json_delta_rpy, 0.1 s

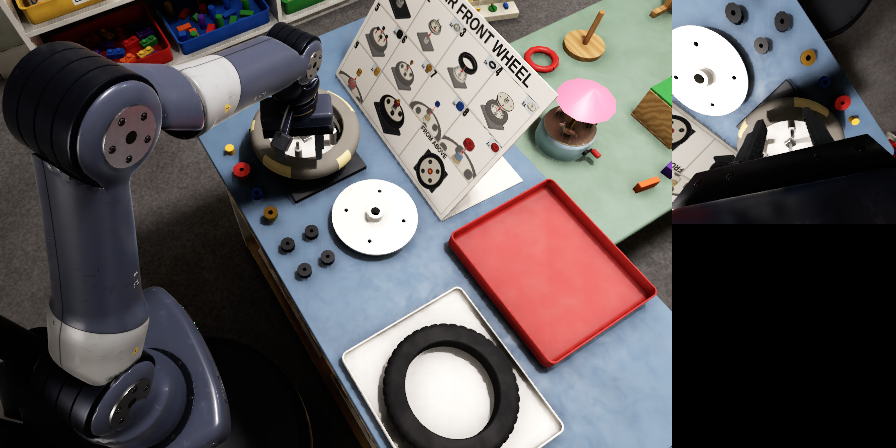R 470 224 113, -1 0 -100, -90 43 0, 53. Base. Camera 249 -266 843, 24 41 -88, 86 -51 0

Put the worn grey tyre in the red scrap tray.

{"arm": {"position": {"x": -9.4, "y": 16.2, "z": 0.3}, "rotation": {"roll": 0.2, "pitch": 0.1, "yaw": 6.9}}}
